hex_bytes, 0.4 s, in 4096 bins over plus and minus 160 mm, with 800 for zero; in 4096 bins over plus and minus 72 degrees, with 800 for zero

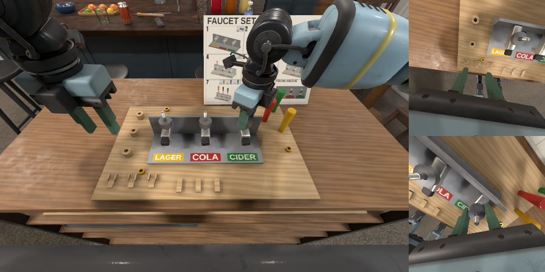R 113 320 311, 0 100 0, 60 0 80, 34. L -208 245 222, 1 100 0, 100 -1 -7, 40. Base. Head 0 51. Camera 437, 0 78 63, 100 0 0

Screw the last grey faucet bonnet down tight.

7F78028007FC800AB5C7B800800800800800800A32800800800800800
